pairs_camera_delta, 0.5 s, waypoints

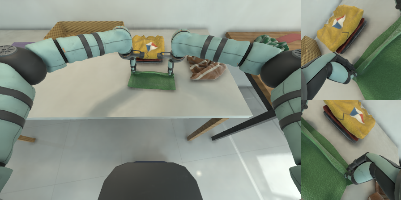R 106 -143 585, -2 74 67, 8 -67 74, 0, tips 15 35 103, 18 48 106, 3 44 104. L -93 -158 593, -3 74 67, -7 67 -74, 0, tips 16 -38 102, 19 -48 105, 4 -42 103. Base. Head 0 45. Camera 467, 0 -51 -86

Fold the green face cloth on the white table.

R: position x=+0 y=+4 z=+14 rotation rx=+0.3 ry=+0.0 rz=+0.0 thumb thumb_x=+6 thumb_y=+41 thumb_z=-32 index index_x=-3 index_y=-34 index_z=-22 middle middle_x=+1 middle_y=-14 middle_z=-9 | L: position x=+0 y=+4 z=+14 rotation rx=+0.2 ry=+0.0 rz=+0.0 thumb thumb_x=+5 thumb_y=-37 thumb_z=-30 index index_x=-4 index_y=+32 index_z=-20 middle middle_x=+0 middle_y=+11 middle_z=-7 | base forward=+0 left=+0 turn_left=+0.0 | head pan=+0.1 tilt=+0.0
